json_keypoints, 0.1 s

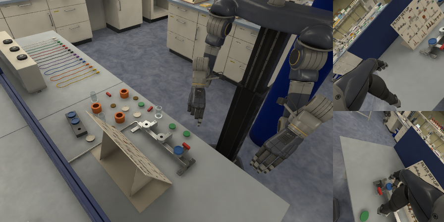R 395 -38 228, 0 0 -100, 76 64 0, 64, tips 15 -4 125, 19 100 126, 5 49 97, -10 40 66, -21 39 59. L 442 300 293, 0 0 -100, -96 28 0, 96, tips 15 12 123, 21 -106 124, 4 -106 125, -13 -107 122, -28 -104 102. Base. Camera 1007 328 895, -54 -50 -68, -71 70 4
{"right": {"points": [395.0, -37.8, 347.5, 362.6, -64.7, 227.6, 426.7, -10.7, 227.4], "thumb": [15.1, -4.3, 124.8], "index": [18.9, 99.7, 125.6], "middle": [5.0, 49.2, 97.2], "ring": [-9.9, 40.1, 66.1], "little": [-21.2, 38.7, 59.2]}, "left": {"points": [442.7, 299.7, 412.5, 386.7, 315.5, 292.6, 498.2, 283.6, 292.4], "thumb": [15.0, 12.0, 123.1], "index": [21.1, -105.7, 124.2], "middle": [4.0, -106.2, 125.3], "ring": [-12.5, -106.9, 121.6], "little": [-28.1, -104.4, 102.2]}, "base": [0.0, 0.0, 0.000]}

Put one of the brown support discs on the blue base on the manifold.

{"right": {"points": [395.3, -37.9, 347.4, 360.1, -67.3, 227.5, 429.9, -8.5, 227.4], "thumb": [15.0, -12.1, 122.9], "index": [15.4, 105.2, 123.6], "middle": [5.7, 43.5, 78.3], "ring": [-9.9, 40.2, 66.0], "little": [-20.8, 38.8, 58.8]}, "left": {"points": [443.1, 299.4, 412.5, 387.0, 315.3, 292.7, 498.5, 283.4, 292.3]}}
